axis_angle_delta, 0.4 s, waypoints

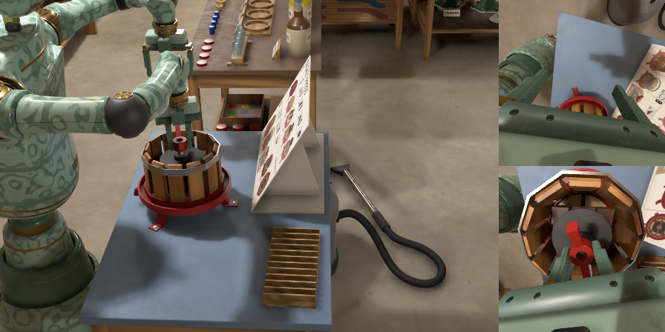R 443 -53 988, 0 -1 -100, 99 15 0, 35. L 407 243 1057, 0 0 -100, 99 -12 0, 110. Base. Camera 602 -1648 1915, 1 85 -53, 100 -4 -4

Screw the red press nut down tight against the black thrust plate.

right position: -0.1 0.2 1.2; rotation: 0.00 0.08 1.00 0.4; gripper: 4.6
left position: 0.0 0.0 0.0
